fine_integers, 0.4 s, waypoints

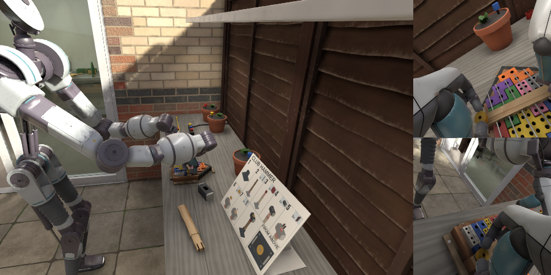R 714 -84 829, 1 2 -100, -53 85 1, 9, tips 24 37 133, 27 78 135, 9 54 93. L 716 91 829, 0 -1 -100, -100 -7 0, 9, tips 24 -37 134, 27 -78 136, 9 -54 93. Base. Camera 570 -1225 1571, 19 89 -42, 98 -20 2
71426,-8388,82909,-8666,30018,188,892,2433,3672,13335,2653,7805,13528,861,5404,9275,71562,9057,82884,22905,-21341,74,889,2385,-3677,13366,2657,-7782,13590,867,-5430,9272,0,0,0

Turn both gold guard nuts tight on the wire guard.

71497,-8348,83030,-4513,31064,110,482,2428,3816,13221,2670,7464,13410,862,5360,8804,71659,8932,82896,19843,-24387,-86,0,2431,-4075,13131,2743,-7317,13290,867,-5431,8872,5,6,-1
